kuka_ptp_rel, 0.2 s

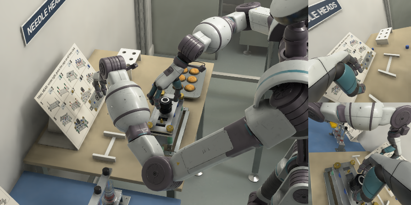R joints 61 58 -64 134 50 -65 32, 501 -102 175, 2 0 -100, 75 67 2, 66, tips 21 15 153, 33 100 154, 9 102 154. L joints 59 17 -43 94 39 -82 13, 748 -43 193, 0 0 -100, -82 58 0, 38, tips 21 -29 153, 34 -87 154, 9 -87 154. Torso joints 554. Base. Camera 92 1259 1349, 25 -73 -64, -95 -30 -3

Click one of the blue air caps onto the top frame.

R: PTP_REL {A1 0.20, A2 0.19, A3 0.39, A4 0.18, A5 0.11, A6 -0.53, A7 0.69}
L: GRIP(38.1)
